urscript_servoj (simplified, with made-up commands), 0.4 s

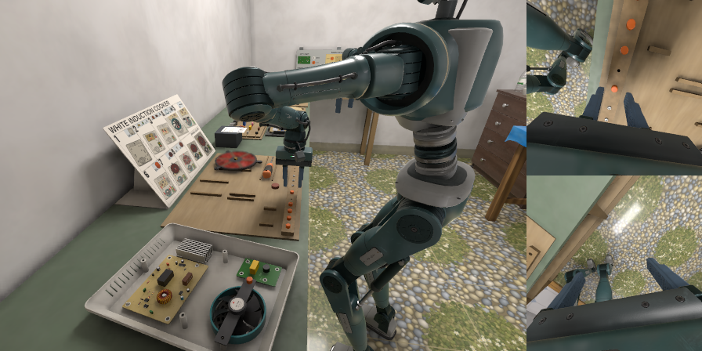R joints 113 66 -119 122 -86 78 -127, 378 -282 982, 0 0 -100, 0 -100 0, 110. L joints 84 57 -119 130 -116 67 21, 300 213 841, 0 0 -100, 85 53 0, 37. Torso joints 427. Base. Camera -131 849 1275, 58 -66 -47, -75 -66 -1
right: servoj([1.9742, 1.1551, -2.0776, 2.1256, -1.5042, 1.3695, -2.2182])
right: rq_move(0)
left: servoj([1.4632, 0.9916, -2.0694, 2.2735, -2.0240, 1.1752, 0.3741])
left: rq_move(170)
set_torso([0.427])
set_base([0.000, 0.000, 0.0000])

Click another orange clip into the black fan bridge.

left: servoj([1.4277, 0.9776, -2.0779, 2.2417, -2.0566, 1.1503, 0.3754])
left: rq_move(189)
